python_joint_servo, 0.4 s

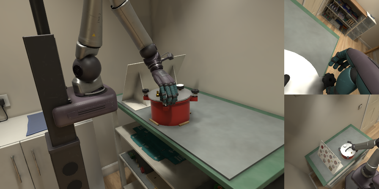R joints 57 22 49 133 106 -55 -43, 342 -173 158, 0 0 -100, 0 -100 0, 48, tips 4 13 123, 21 76 125, 4 77 125, -13 77 122, -28 79 109. Torso joints 769. Base. Camera -138 -818 471, 45 83 -33, 86 -50 -8
arm.servo_j([0.996, 0.377, 0.852, 2.328, 1.851, -0.966, -0.759])
arm.gripper.move(0.048)
arm.move_thumb(0.004, 0.013, 0.123)
arm.move_index(0.021, 0.076, 0.125)
arm.move_middle(0.004, 0.077, 0.125)
arm.move_ring(-0.013, 0.077, 0.122)
arm.move_little(-0.028, 0.079, 0.109)
torso.move(0.769)
base.move(0.000, 0.000, 0.000)

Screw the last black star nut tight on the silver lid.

arm.servo_j([0.950, 0.403, 0.853, 2.297, 1.865, -1.002, -0.741])
arm.gripper.move(0.045)
arm.move_thumb(0.018, 0.017, 0.124)
